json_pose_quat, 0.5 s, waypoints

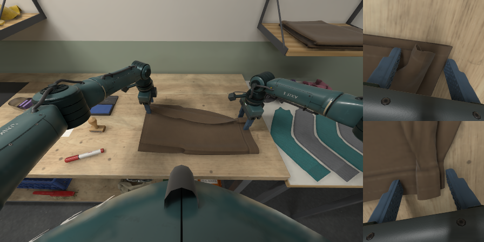R 548 -281 677, 0 0 -100, 100 7 0, 62. L 648 156 681, 13 1 -99, 99 -4 13, 62. Base. Head 0 49. Camera 107 0 1183, 66 0 -75, 0 -100 0
{"right": {"position": [0.548, -0.281, 0.677], "rotation": [0.001, -0.683, -0.730, 0.002], "gripper": 0.062}, "left": {"position": [0.648, 0.156, 0.681], "rotation": [0.043, 0.720, 0.691, 0.049], "gripper": 0.062}, "base": [0.000, 0.000, 0.000], "head": [0.000, 0.851]}

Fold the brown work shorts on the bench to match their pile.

{"right": {"position": [0.562, -0.281, 0.679], "rotation": [0.000, -0.683, -0.730, 0.003], "gripper": 0.047}, "left": {"position": [0.658, 0.157, 0.682], "rotation": [0.045, 0.720, 0.691, 0.052], "gripper": 0.048}, "head": [0.002, 0.851]}
